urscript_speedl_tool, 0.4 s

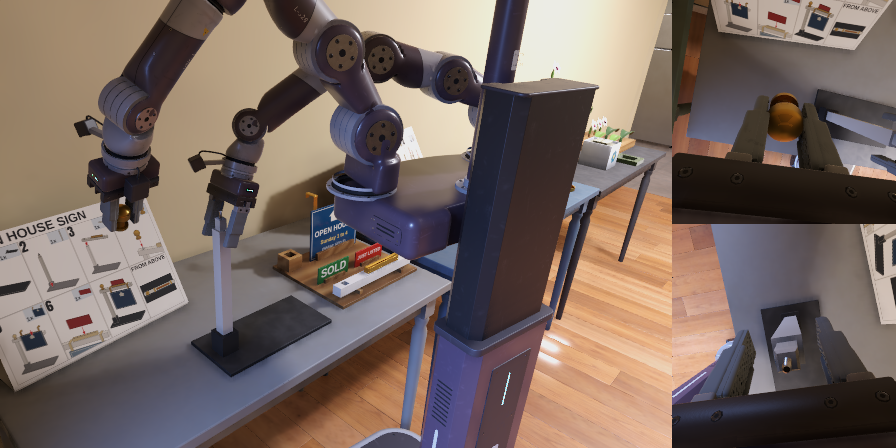R -201 457 947, -23 94 -24, -73 0 68, 60. L -340 371 819, -26 91 31, 65 -7 76, 31. Base. Camera 746, 2 40 91, 100 -6 0

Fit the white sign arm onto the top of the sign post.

speedl(in_tool([-0.002, 0.001, 0.000, 0.00, 0.01, 0.01]), a=5) # right
rq_move(91) # right
speedl(in_tool([0.000, 0.000, 0.000, 0.00, 0.00, 0.00]), a=5) # left
rq_move(254) # left
set_base([0.000, 0.000, 0.000])
